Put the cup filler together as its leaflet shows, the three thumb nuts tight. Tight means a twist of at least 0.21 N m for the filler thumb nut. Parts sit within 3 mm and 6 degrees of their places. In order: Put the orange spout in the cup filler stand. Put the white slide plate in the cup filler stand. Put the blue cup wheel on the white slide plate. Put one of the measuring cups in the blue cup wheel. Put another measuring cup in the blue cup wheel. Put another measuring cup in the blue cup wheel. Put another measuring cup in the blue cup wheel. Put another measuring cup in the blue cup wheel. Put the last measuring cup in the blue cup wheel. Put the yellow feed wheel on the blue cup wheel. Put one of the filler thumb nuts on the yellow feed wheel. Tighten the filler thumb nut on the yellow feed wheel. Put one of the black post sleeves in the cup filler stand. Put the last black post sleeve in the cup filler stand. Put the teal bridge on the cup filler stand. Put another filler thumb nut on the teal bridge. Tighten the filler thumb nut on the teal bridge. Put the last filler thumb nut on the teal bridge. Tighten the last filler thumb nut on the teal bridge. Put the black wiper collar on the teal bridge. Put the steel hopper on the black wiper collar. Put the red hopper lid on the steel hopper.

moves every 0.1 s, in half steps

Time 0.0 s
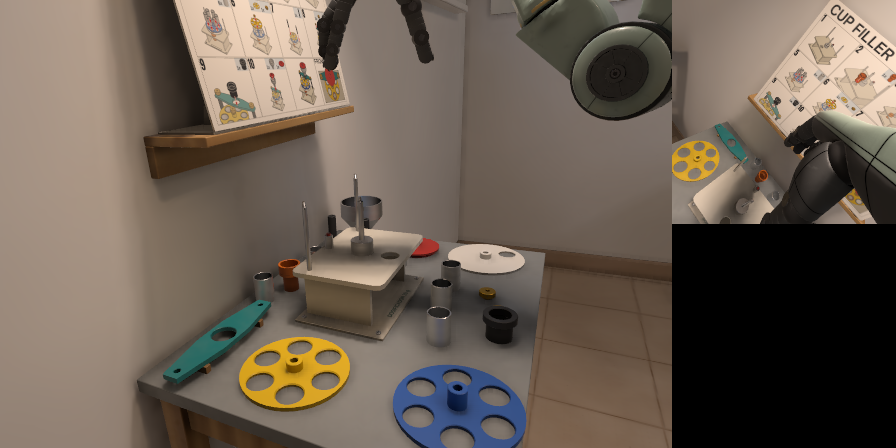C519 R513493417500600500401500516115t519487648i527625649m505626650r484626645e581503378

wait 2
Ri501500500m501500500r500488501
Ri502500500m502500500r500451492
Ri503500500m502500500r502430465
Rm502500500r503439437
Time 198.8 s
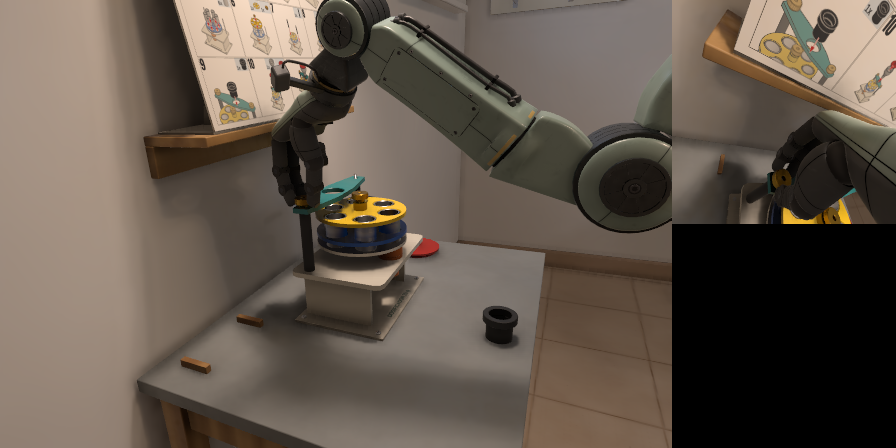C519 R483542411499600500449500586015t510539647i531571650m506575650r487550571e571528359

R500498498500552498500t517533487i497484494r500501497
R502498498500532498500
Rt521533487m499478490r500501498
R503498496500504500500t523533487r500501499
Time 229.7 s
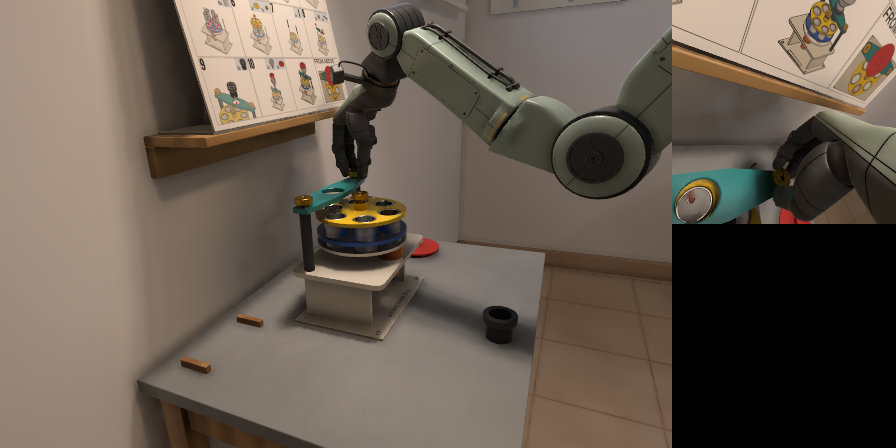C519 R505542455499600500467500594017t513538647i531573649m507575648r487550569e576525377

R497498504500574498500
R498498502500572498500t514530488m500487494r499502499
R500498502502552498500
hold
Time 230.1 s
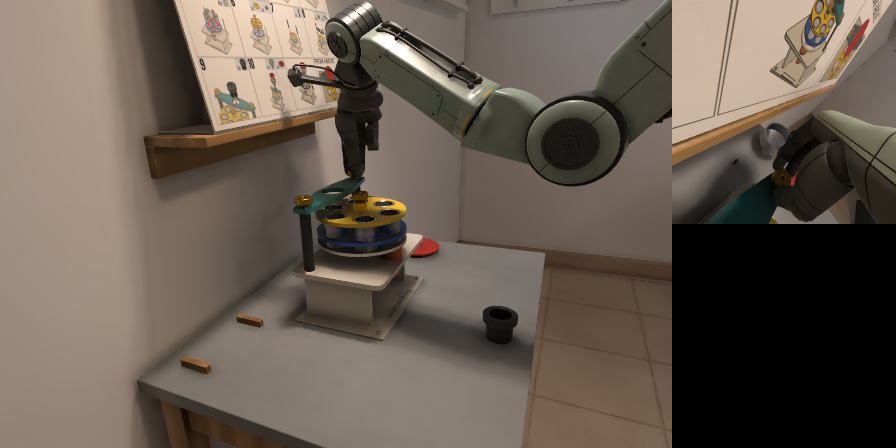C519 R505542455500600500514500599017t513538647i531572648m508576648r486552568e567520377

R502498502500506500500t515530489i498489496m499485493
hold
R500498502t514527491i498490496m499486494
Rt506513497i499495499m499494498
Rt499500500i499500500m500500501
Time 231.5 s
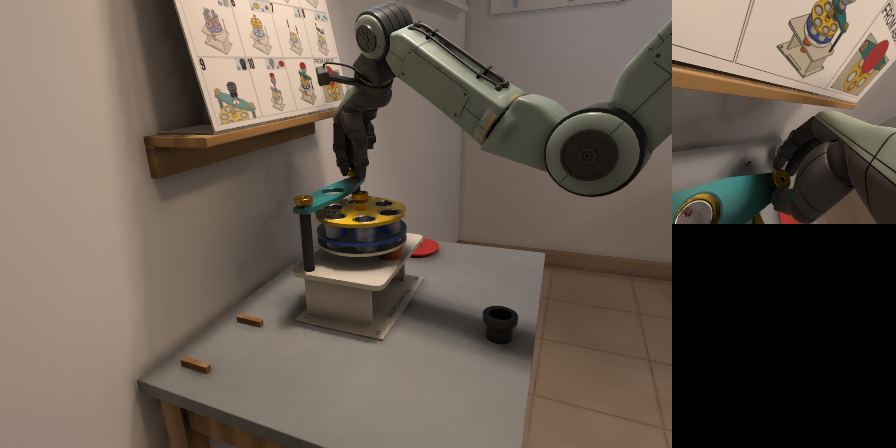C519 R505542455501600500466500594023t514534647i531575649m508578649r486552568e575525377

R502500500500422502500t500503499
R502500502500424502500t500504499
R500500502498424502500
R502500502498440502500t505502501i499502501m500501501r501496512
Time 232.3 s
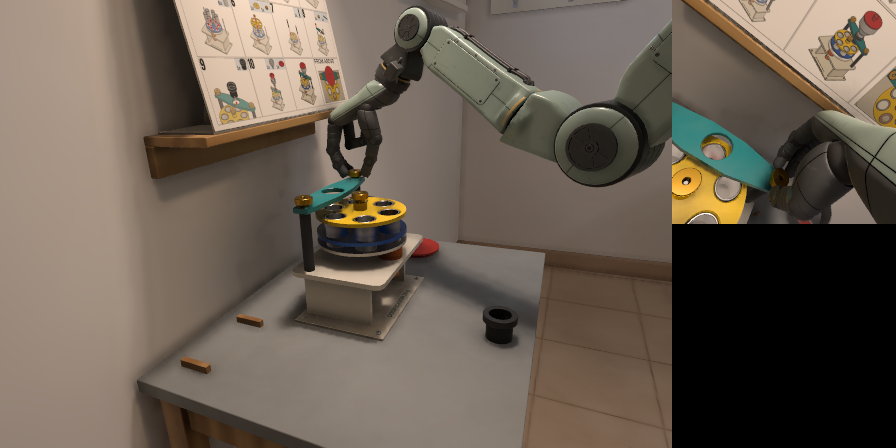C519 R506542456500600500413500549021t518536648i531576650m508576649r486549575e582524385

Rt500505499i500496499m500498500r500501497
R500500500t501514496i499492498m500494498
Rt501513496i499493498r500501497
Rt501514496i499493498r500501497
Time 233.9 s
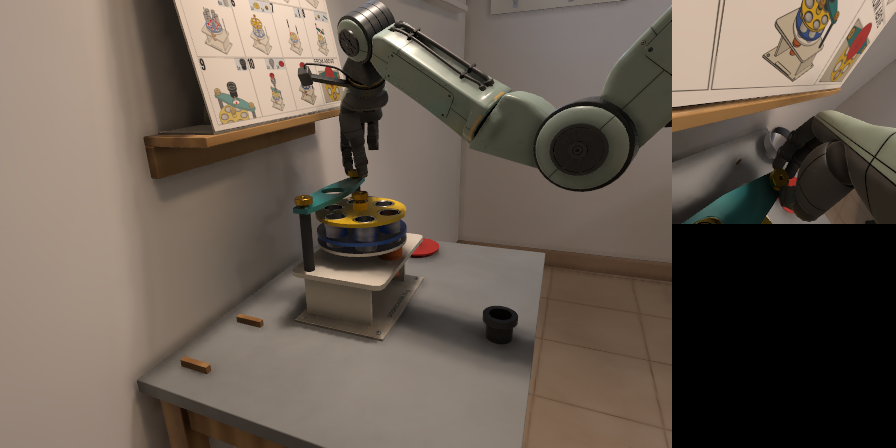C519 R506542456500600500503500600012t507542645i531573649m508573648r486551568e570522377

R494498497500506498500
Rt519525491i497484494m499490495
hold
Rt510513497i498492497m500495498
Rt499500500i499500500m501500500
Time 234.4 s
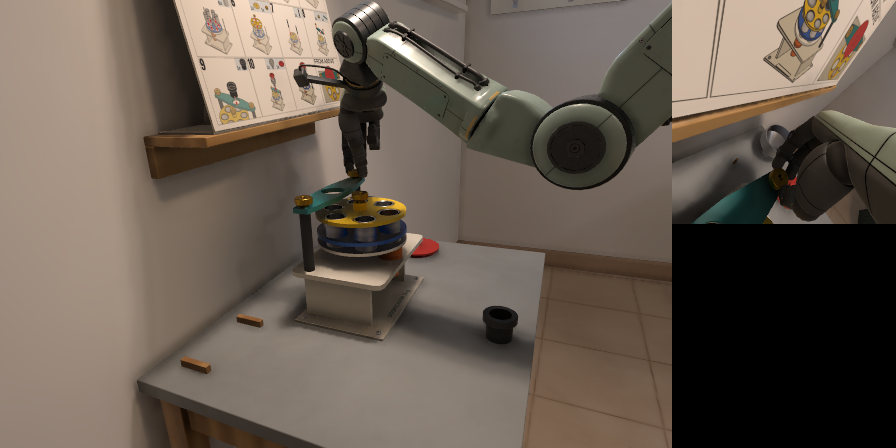C519 R506542456500600501506499600011t508542645i532573649m508571647r486551568e569522377

Rt500499500i499501500m501501500
Ri500501500m500501500
Rt502499500i500501500
Ri500501500m500500499
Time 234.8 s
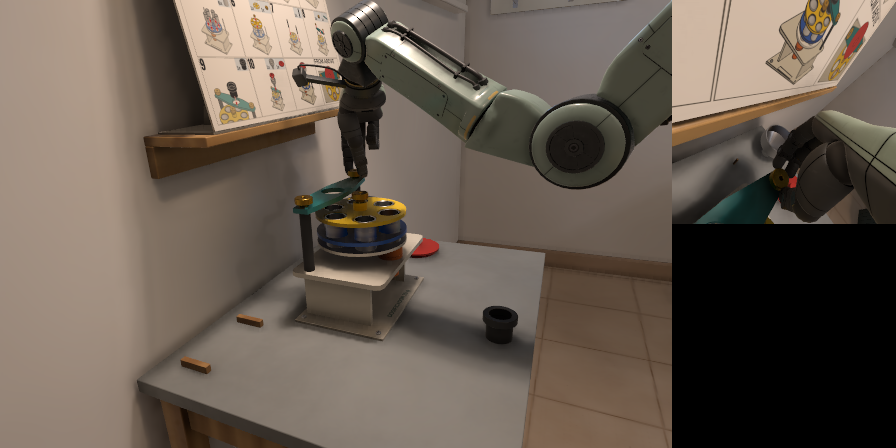C519 R505542456500600501506499600016t506540645i532576649m508575648r486551568e569521377

R496500497498482500500t502498500i500501500m500500499
R496500499498448500500
R498500500500426502500
R500500498500420502500i500499500
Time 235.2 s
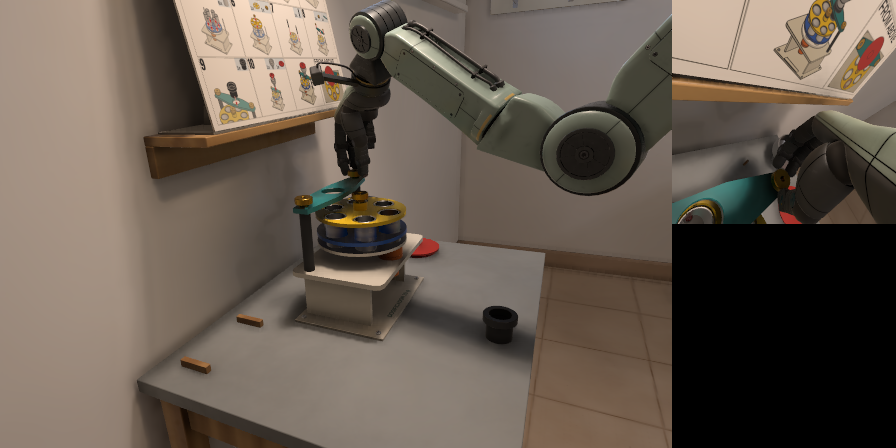C519 R505542455500600500473500596020t507537646i532577649m508576648r486551568e574524377

R500500498500422502500
R500502500500422502500t512499502i499500500m500502501r500497512
R500502500500422500500t512503502i499499500m500500501r500497509
R500500500500430500500t510508500i498497499m500498500r500499504
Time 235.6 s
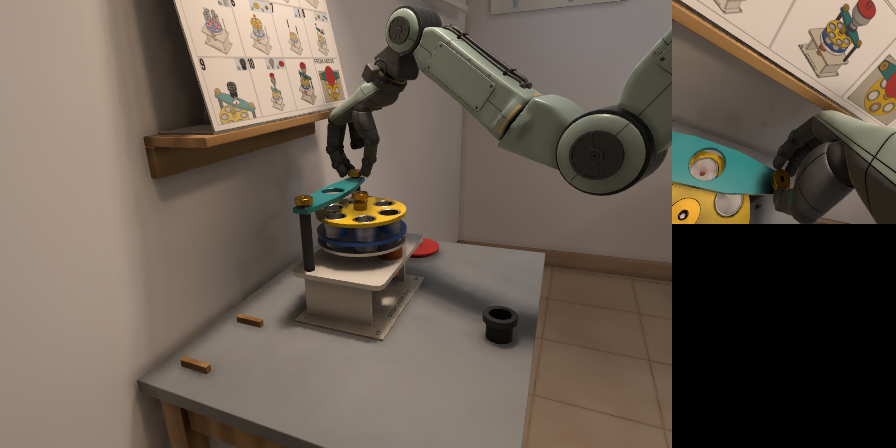C519 R505542455500600501428500570022t512535647i531576649m508577648r487549573e581525382

R502500502498460502500t506515497i499494499m500495499r500500497
R501500504498488502500t503512497i499496499m500496499
Rt501509498r500501497
R500500502t500506499i500498500m500499500r500501497
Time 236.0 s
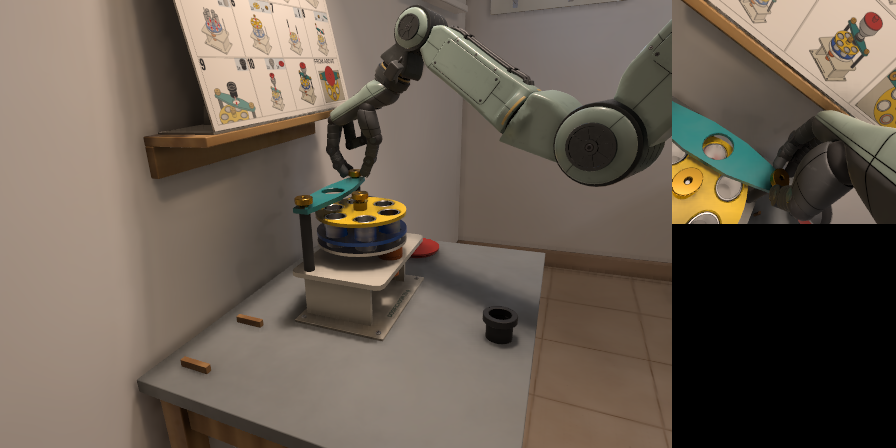C519 R505542455500600500413500549020t518536648i530575649m508576649r486549573e582524385

Rt501509498i500496499m500498499r500501497
Rt502521494i499491497m500492497r500501498
Rt503532488i498485495m499487495
Rt503532488m499487495r500501498
R500500502500504500500t503533487i497484495m499486495r500501498
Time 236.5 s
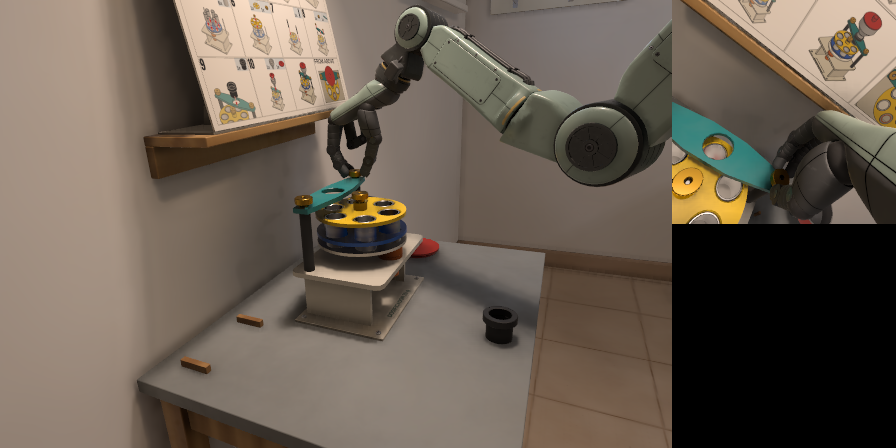C519 R505542455500600500413500549018t518538648i531574649m508575649r486551569e582524385

R498500498500518500500
R497500495500534500500m500486494
R497502495500550498500
R498502498500562498500t507529489i498487495m500486494
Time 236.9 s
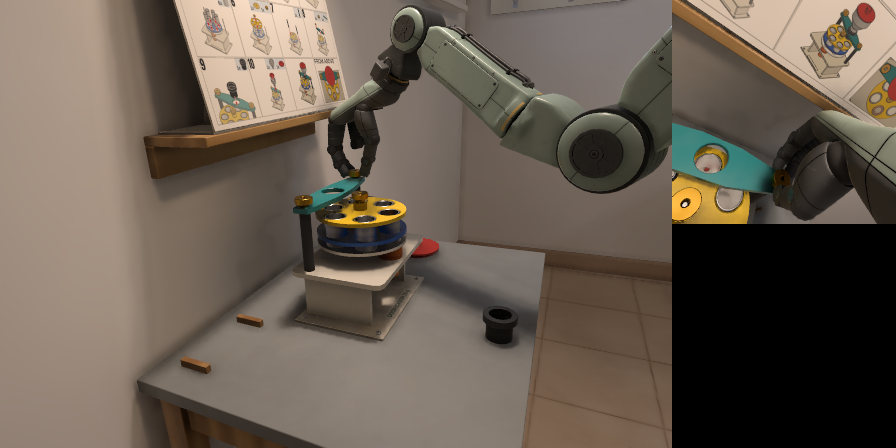C519 R505542455500600500427500568017t513538647i531572649m508576649r486551568e581525381

R500502498500568498500t510532488i498486495m499484493
R500500500500570498500
R502500500500570498500t514531488m498482492
R504500501502562498500i497489495
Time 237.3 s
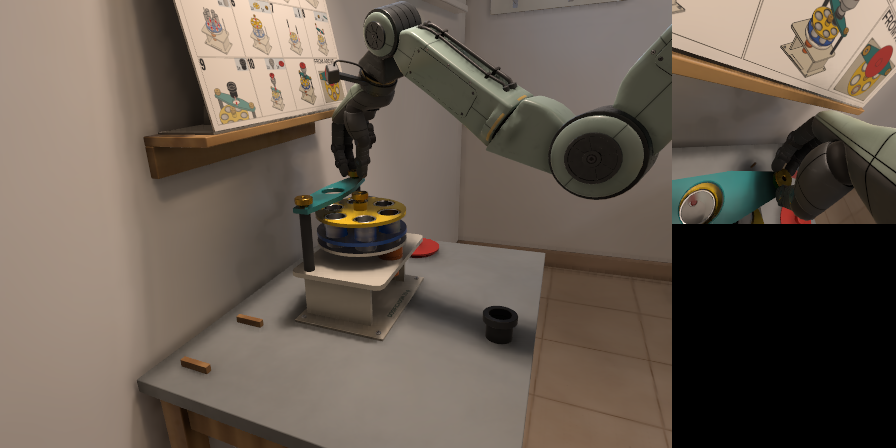C519 R505542455500600500463500593015t510540647i532570649m509578650r486551568e575525377

R504500501502536498500
R502500498500512500500t516530489i496487495m500482492
hold
R502500500t517529489i495485495
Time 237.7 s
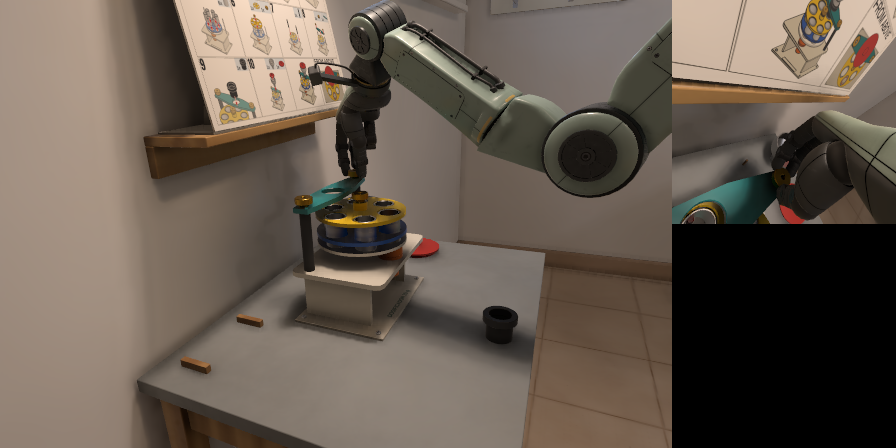C519 R505542455499600500485499599014t510541646i532572649m508576649r486551568e573524376

Rt513521494i497489497m500487495
Rt504506499i499496499m500496499
Rt499500500i500500499m499500500
Rt500500499m499501500
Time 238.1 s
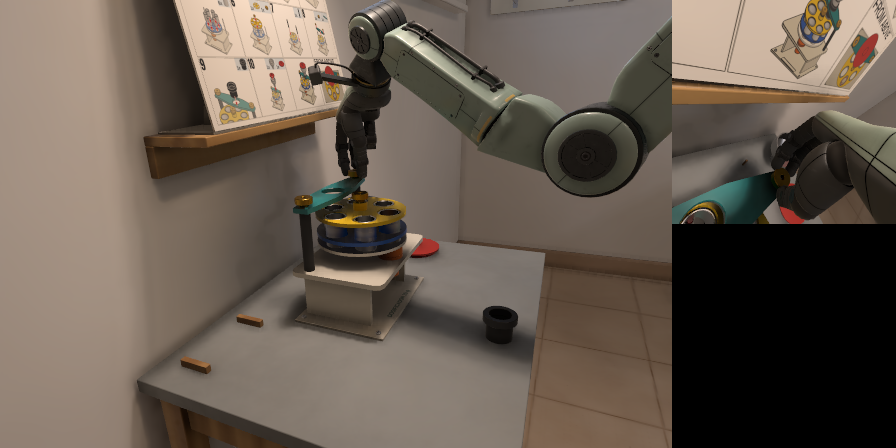C519 R505542455500600500485499599017t509540647i533573649m507578650r486551568e573524376

Rt500500499i500501500
Rt501499500i500501500m500501500
R500500500500492500500t501498500i500501500m500502499
R500500500500464500500i499501499
R500500500500434500500t501499500
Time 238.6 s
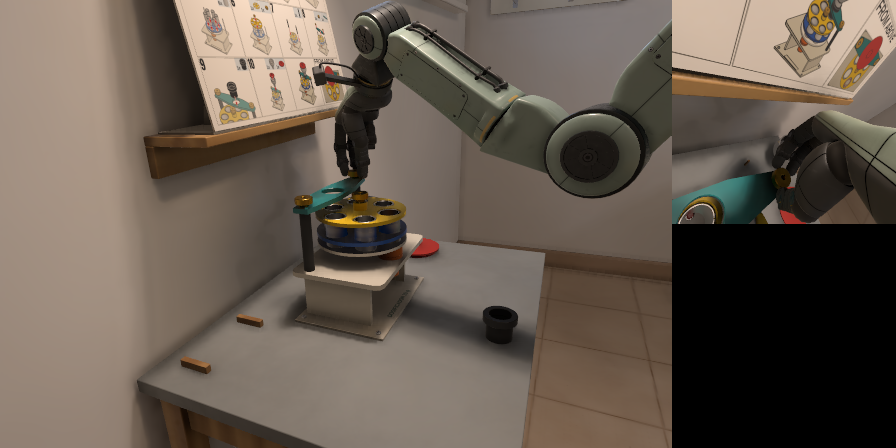C519 R505542455500600500479500598021t509538646i533576649m507579649r486551568e575525376

R502500500500422500500m500499500
R502500500500420500500t510497502i498502501m501500501r500497512
R500498500500420502500i498503501m501502501
R498498502500428502500t508504500i498500500m501499499r500498508
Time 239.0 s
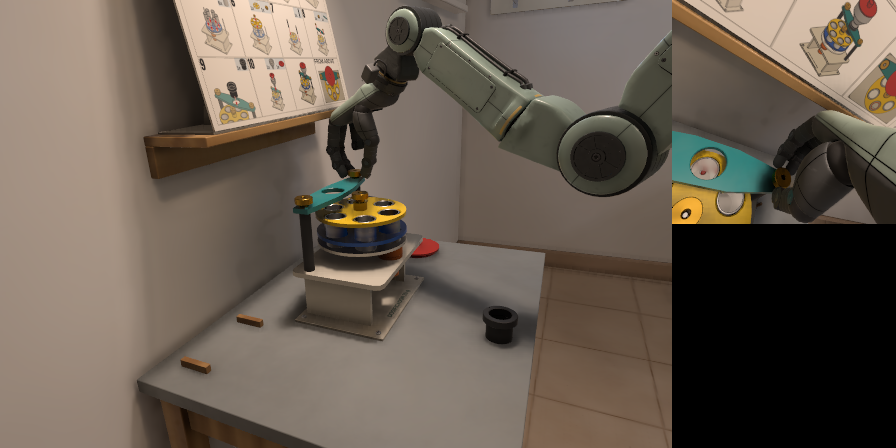C519 R505542455501600501424500565025t517535648i531578649m508580650r487548577e581525381

R501498504500456502500t504512498i499495499m500495498r500501499
R503498507t502518495i499492498m500492497r500500496
Rt502518495i499493498
R497498504500500500500t501516495i499493498r500500497
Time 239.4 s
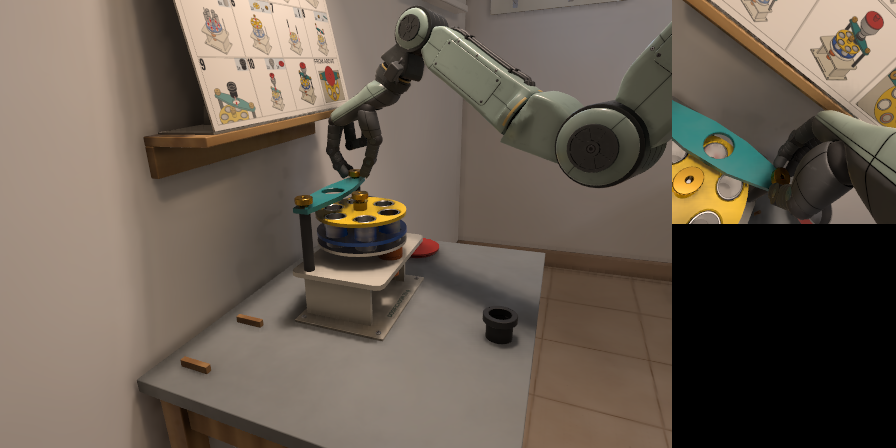C519 R506542455500600500413500549020t520538648i530576649m508577648r487548575e582524385

Rt500513496i499494498m500496499r500500497
Rt501523492i499490497m499492497r500501497
Rt502531488i498486496m499489496r500501497
R498498502500510502500t503532488m499488496r500501497
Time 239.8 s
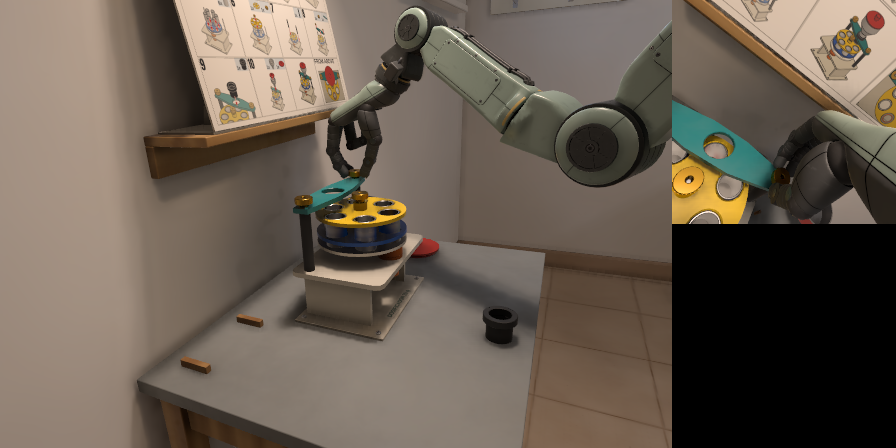C519 R506542455500600500413500549019t520538648i531575649m508576648r486549572e582524385

R496498497500526502500t503532487i498485495r500501497
R496498497500540500500m500488495r500501497
R496498497500548500500r500501498
R496498499502554500500m500486494r500501499
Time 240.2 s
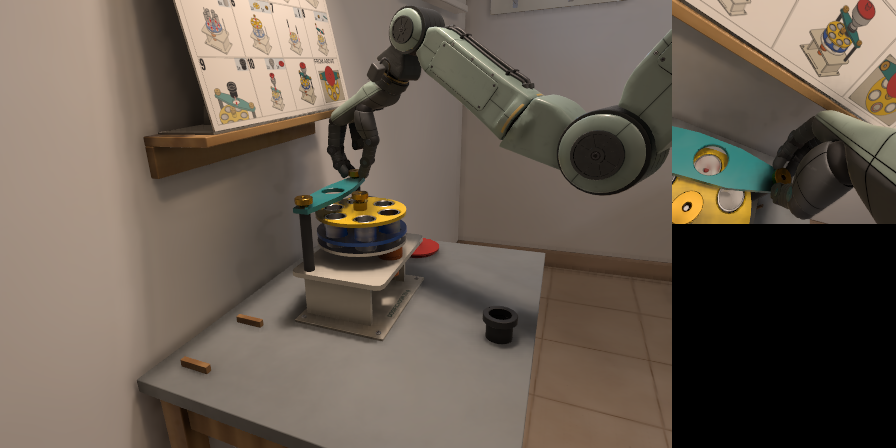C519 R505542455500600499429500570017t518540647i531573649m508578649r486551568e581526381

R498498502502556498500
R500498502500556498500t508531488i497488496m499484494
R502498502500556500500
R504498503500542500500t513530488i497489496m499483493
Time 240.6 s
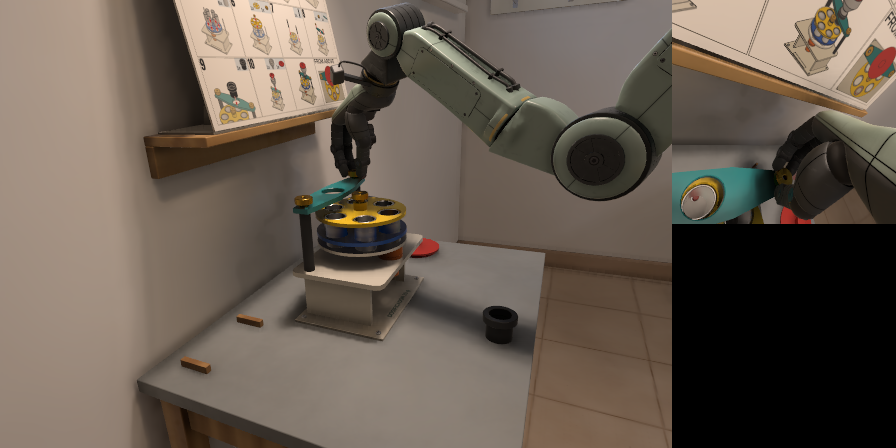C519 R505542454499600500464500593016t512541647i531572649m508579649r486551568e576525377

R504498503
Rt516530488
R504498501500502498500
hold
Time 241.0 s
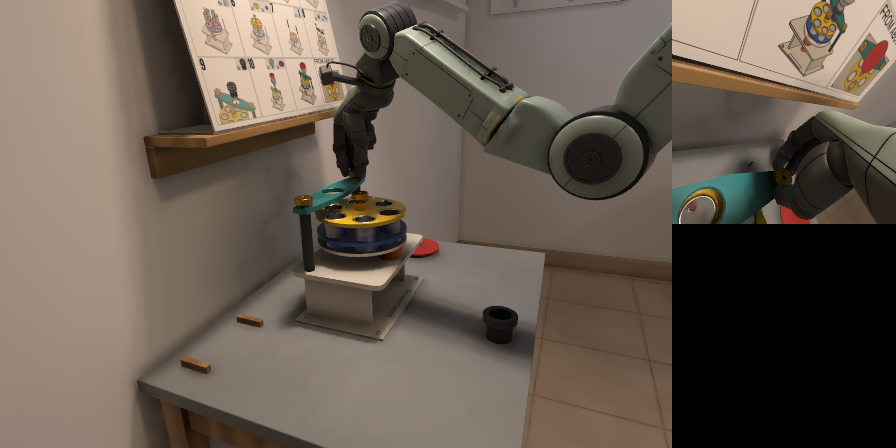C519 R505542454500600500471500596017t513540647i531573649m508579649r486551568e575525376

Rt515529489
Rt507514496i499494498m500492497
Rt499500500i500499500m500499500
Rt499500500i500501500m500501500
Rt500499500
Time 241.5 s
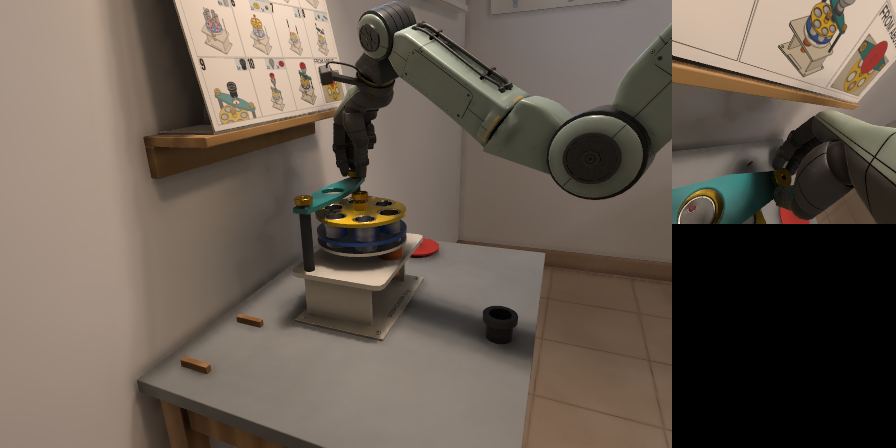C519 R505542455500600500472500596020t512538647i532574649m508580650r486551568e575525377

Ri499501500m500501500
R502500500500500500500t501499500i499501500m500501500
Rt500498500i499502500m500503500
Rt500498499i500502499
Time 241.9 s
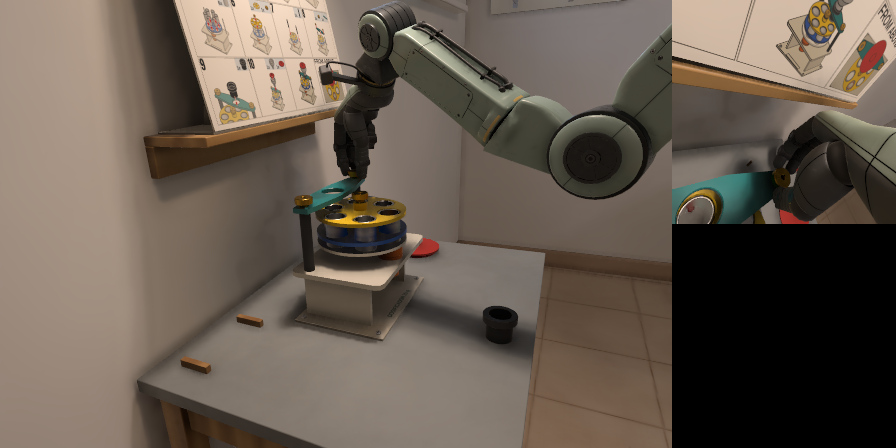C519 R505542455500600500472500596024t513536648i531577649m508582650r486551568e575525377

Ri500502499m500501499
Rm500498500
R500490500m500497500
R500474500t500498500i500502500m500499500r500500501
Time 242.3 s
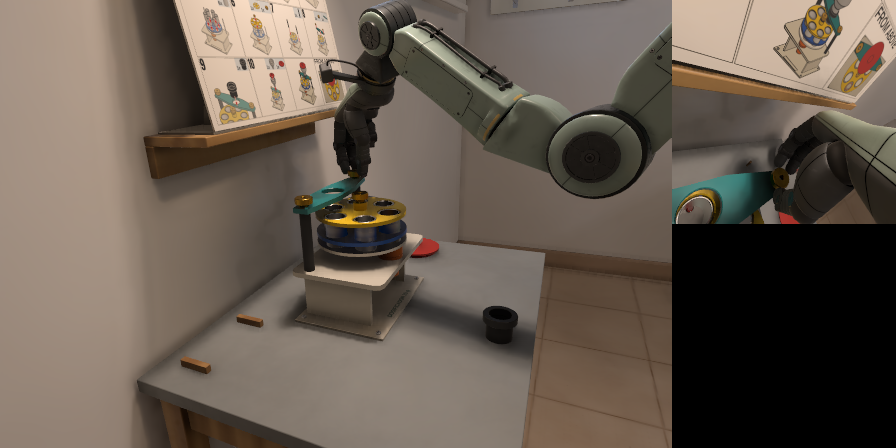C519 R505540455500600500472500596025t513536647i531579648m508581649r486551568e575525377

R508466491500502500500t503492501i500506501m500504500r500498506
R520466479500506500500t505488502i500510501m500509500r500497508
R535474466500510500500t505486501i500512501m500511500r500498508
R547488454500514500500t504490501i500509501m500509500r500499506
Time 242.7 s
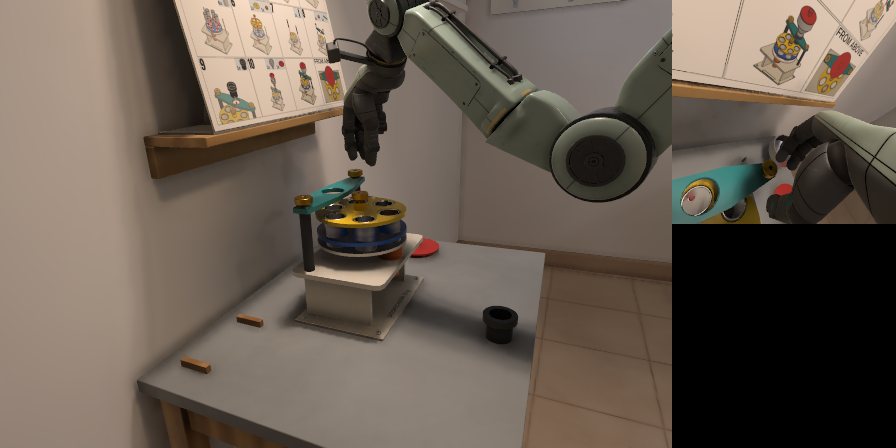C519 R509534451499600501476499597045t517525648i531588649m508589649r486548575e575525375

R558508442500520500500r500500504
R564526433498522500500
R565540429498522498500
R564548431498522498500
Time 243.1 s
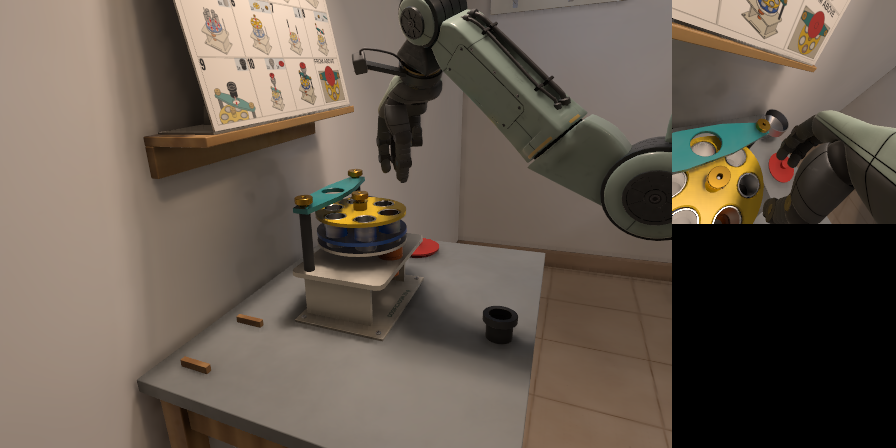C519 R525540435499600501494499600056t519519648i531593650m508594649r486548579e585533364

R562554430498522498500
R558558432498520498500
R554562431498520498500
R550564430498520500500
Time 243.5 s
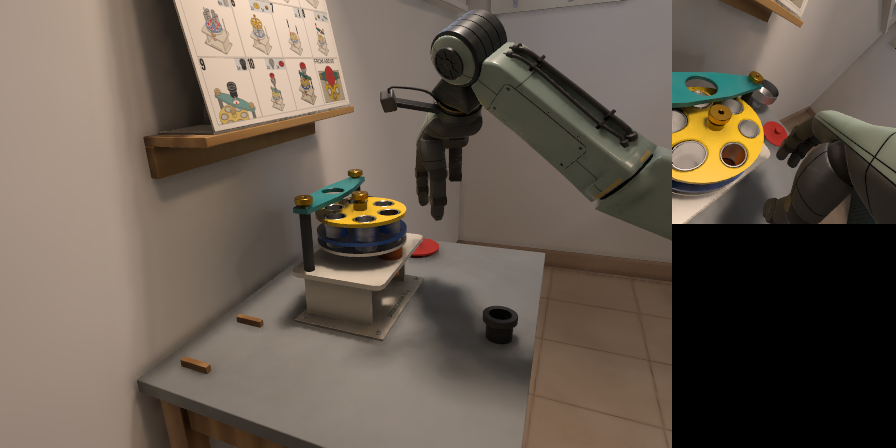C519 R537553420500600501510499600056t519519648i531593650m508594649r486548579e599540351

R548564432498518500500
R546566431498518498500
R543568433498518498500
R543568433498516500500
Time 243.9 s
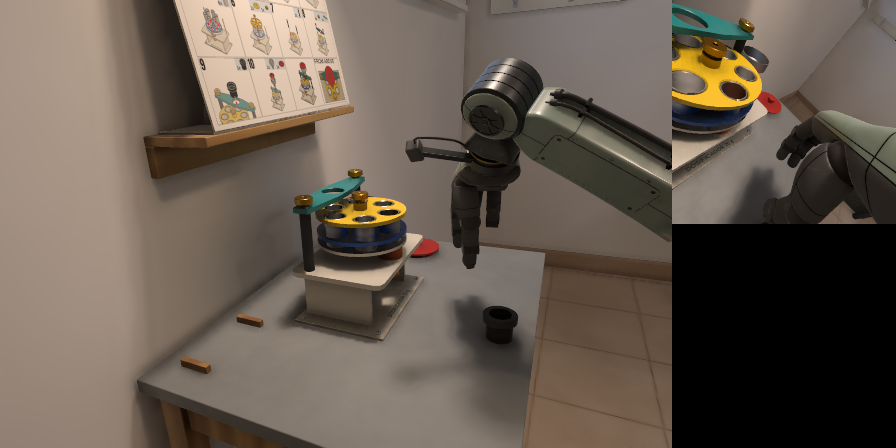C519 R547567405500600501523499597056t519519648i531593650m508594649r486548579e614543340

R541566437498516500500
R535562444498514500500
R526552458500510500500
R518538471500508500500
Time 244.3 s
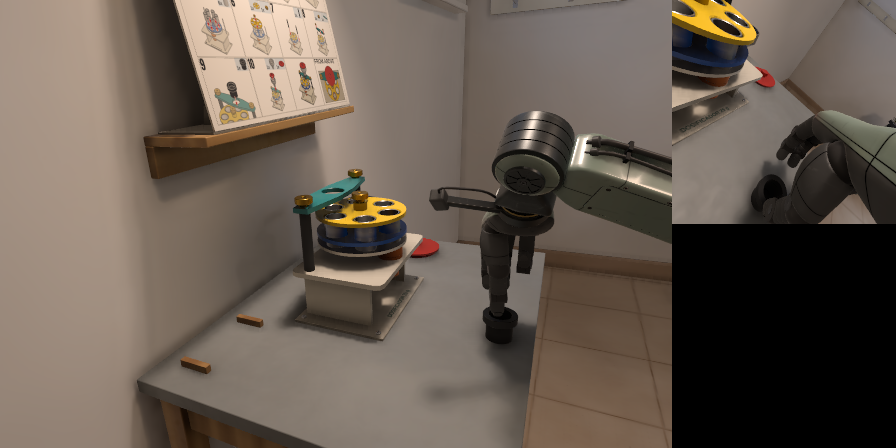C519 R554580394500600501532499595056t519519648i531593650m508594649r486548579e627542335

R509520483498504500500
R503508494
R500502500
hold
hold
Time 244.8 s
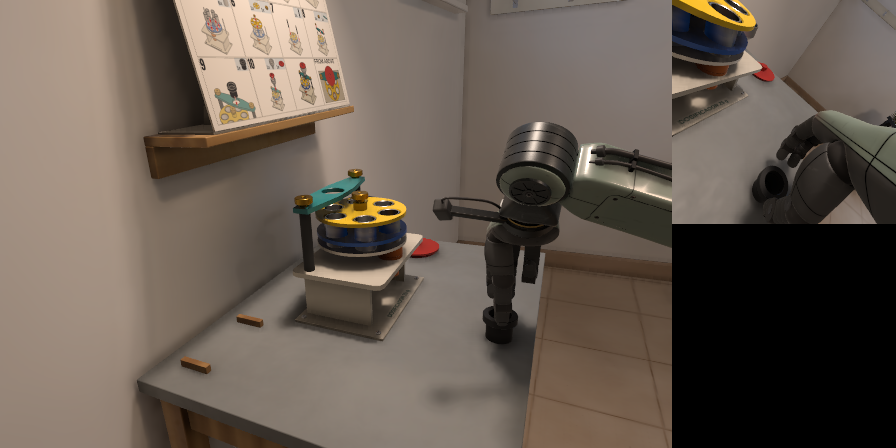C519 R555582392500600500533500594056t519519648i531593650m508594649r486548579e628542335

R500506500
R500516498t500502500i500499500
R500520498t500505500i500495500m500497500
R500518500t500506500i500494500m500493500
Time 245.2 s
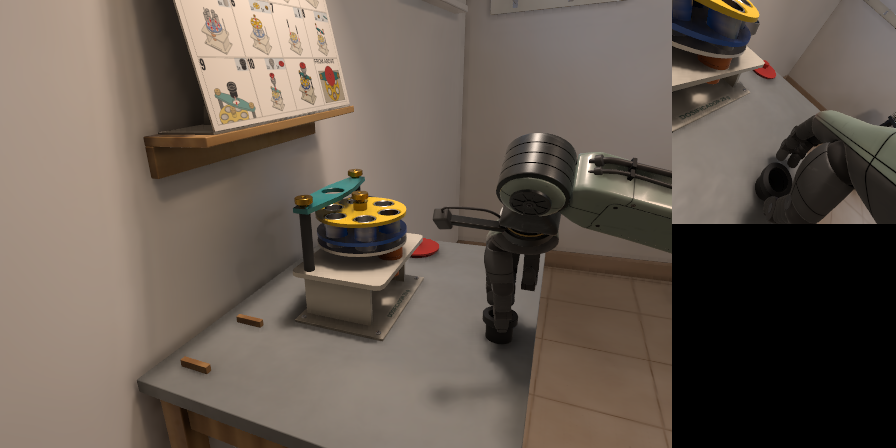C519 R555585392500600500533500594051t519522648i531590650m508592649r486548579e629542335

R500514500i500494499m500490500
Rt500504500i500494500m500496500
Rt500499500i499499500m500501500
Rt501507499i499497500m500499500r500500499
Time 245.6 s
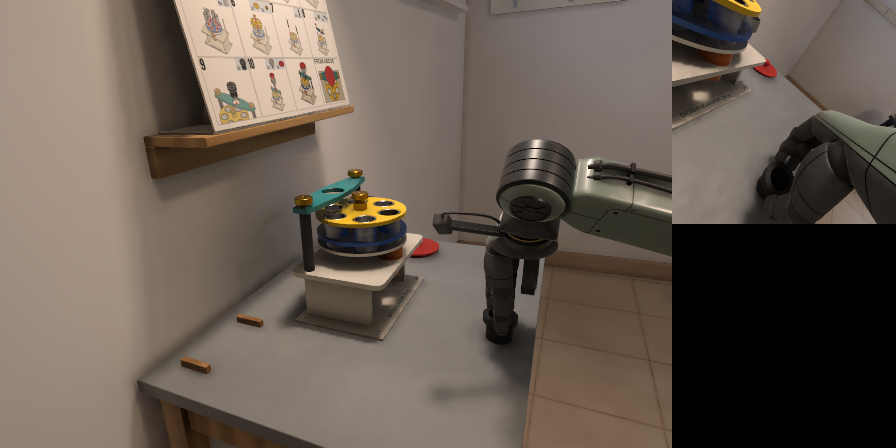C519 R555586392500600500533500594046t519523649i531587650m508588650r486548579e629542335

Rt501514498i499494499m500495499r500500496
Rt502519497i499491498m500492498
Rt501517497r500500496
Rt501518497i499489498m500491498r500500497
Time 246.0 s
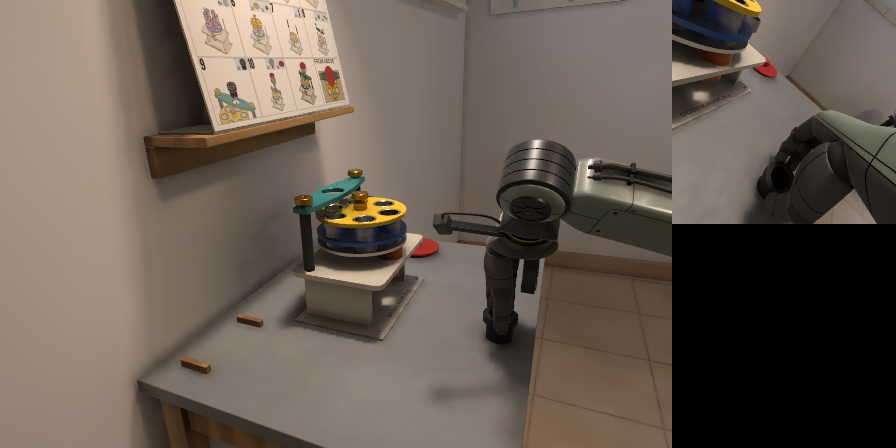C519 R555586392500600500533500594042t519526649i531587650m508587650r486548575e629542335

Rt501518496r500500497
Rr500501497
R500496500r500501497
R498480502
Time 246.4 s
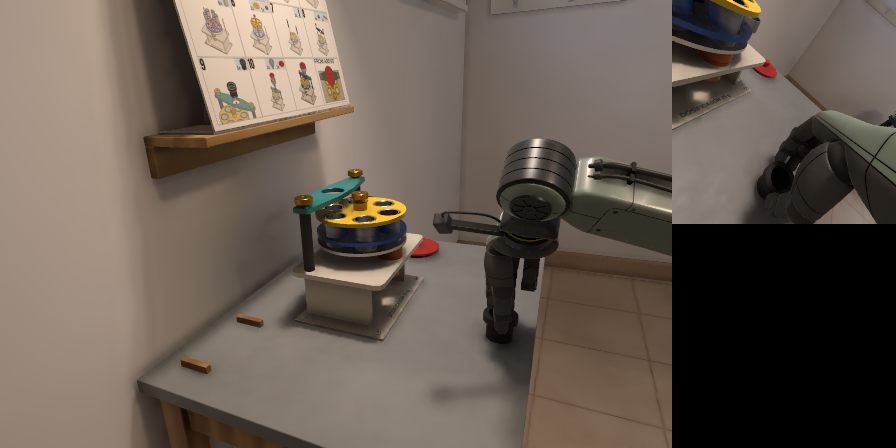C519 R555585392500600500533500594042t519526649i531586650m508586650r486549571e629542335

R493460507500498500500r500501497
R481436517500492500500
R470418527502484500500
R461410533502480500500r500502498
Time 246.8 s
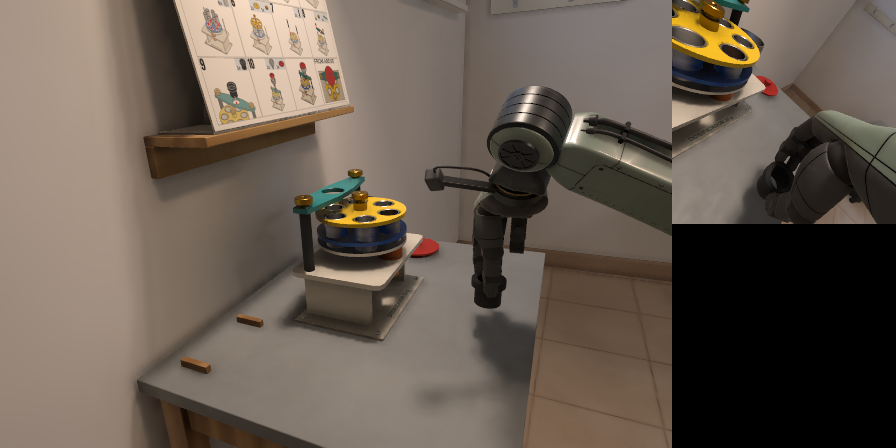C519 R550570396500600501525499597042t519526649i531586650m508586650r486550568e624542336

R456410538502478500500
R451412542504478501500
R449416543504478501500
R447418545504478501500
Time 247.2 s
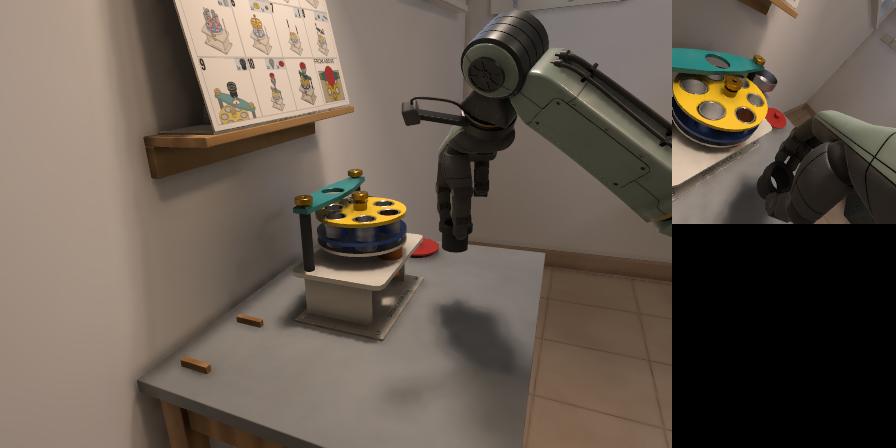C519 R540553404499600502510498599042t519526649i531586650m508586650r486552567e609542343

R442420546502480500500
R436428549502482500500
R429436552502486500500
R423446552502492500500
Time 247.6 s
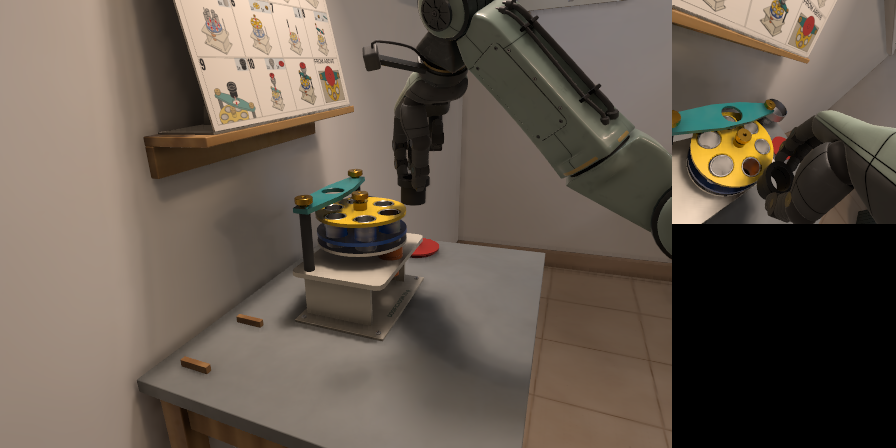C519 R526537415499600503497497600042t519526649i531586650m508586650r486552567e590538353

R417456551
R411468552498504502500
R409482552496510499500
R414498547498514500500
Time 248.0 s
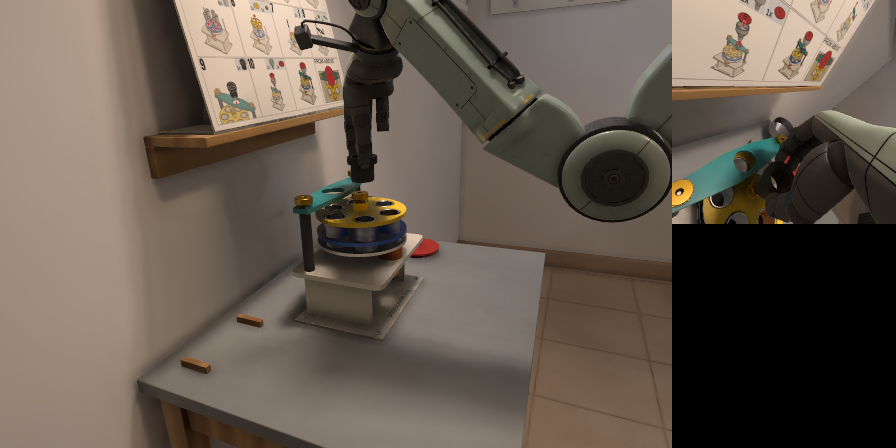C519 R505530428500600501500499600042t519526649i531586650m508586650r486552567e571527364

R423512538498514500500
R446518526500512502500
R466520516500508502500
R487514506
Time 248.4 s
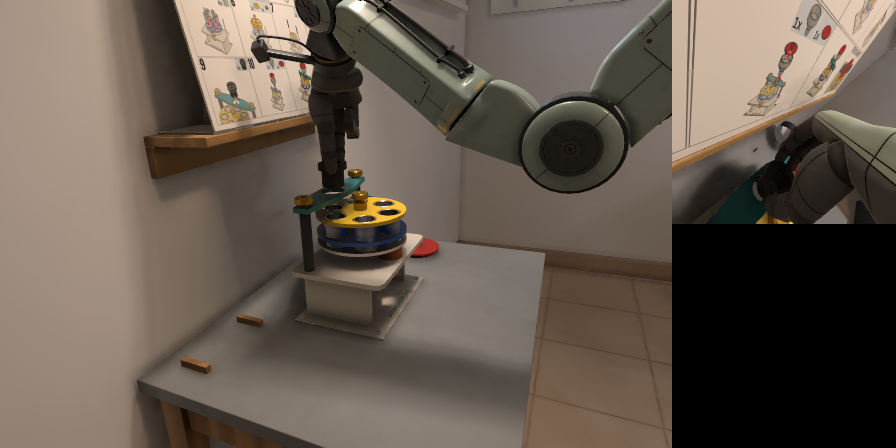C519 R495533434501600500507500600042t519526649i531586650m508586650r486552567e561520369

hold
R500502498
hold
hold
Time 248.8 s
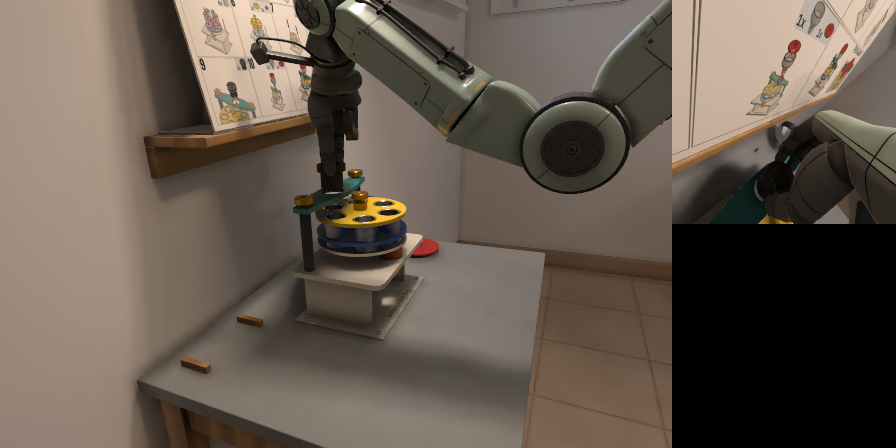C519 R494534434500600500508500600042t519526649i531586650m508586650r486552567e561520368

R500506500
R500516500500500498500
R500526500
R500532500
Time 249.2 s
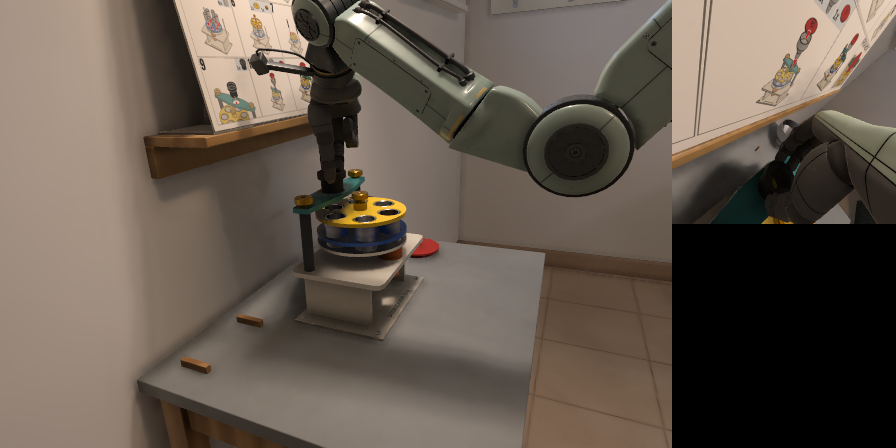C519 R494538434501600500508500600042t519526649i531586650m508586650r486552567e562521368

R500532498
R500524498
R500512500
hold
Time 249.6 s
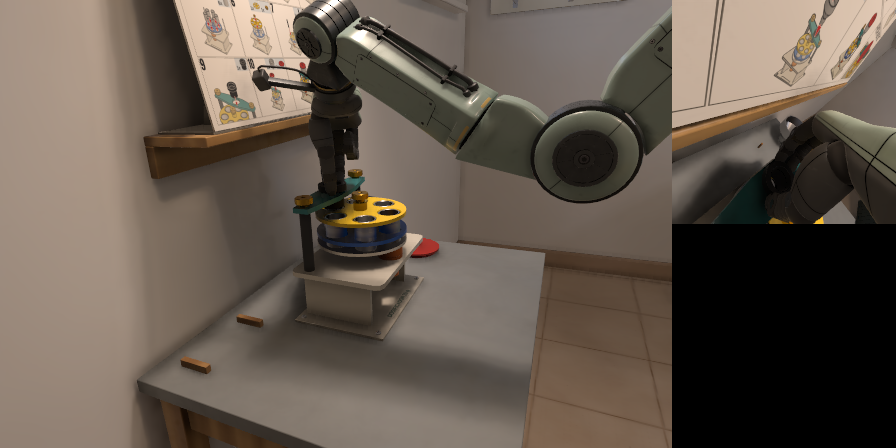C519 R494542434501600500508500600042t519526649i531586650m508586650r486552567e564522367

hold
Rt502513498i499493499m500493498
Rt500504500i500498500m500498500
Rt500499500i500501500m500501500
hold
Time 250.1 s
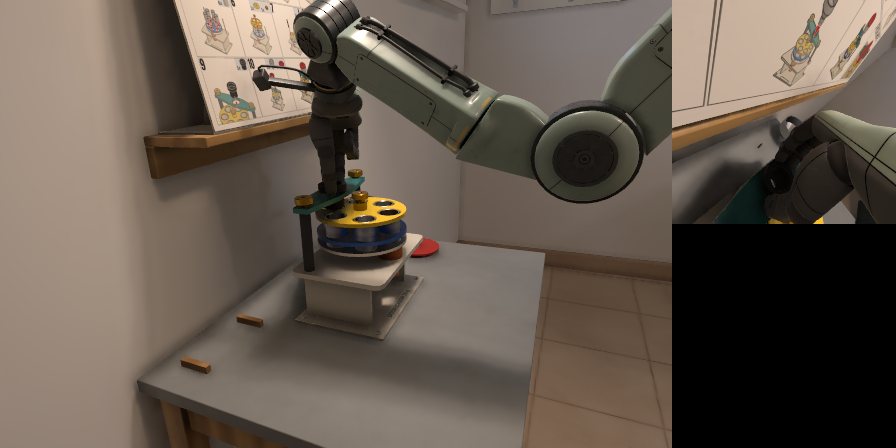C519 R494542434501600500507500600045t519524649i531587650m508587650r486552567e564522367

Ri500501500m500501500
Rt500499500i500501500m500501500
Rt500497500i500504500m500504500
Rt500496500i500505500m500504500
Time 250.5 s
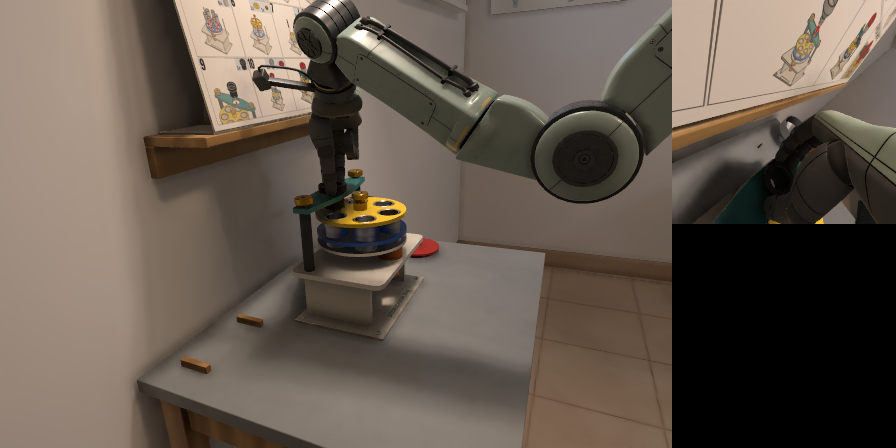C519 R494542434501600500507500600049t519522649i531590650m508590650r486552567e564522367

Ri500505500
Rt500499500
R500498500i500502500
R502484500i499500500
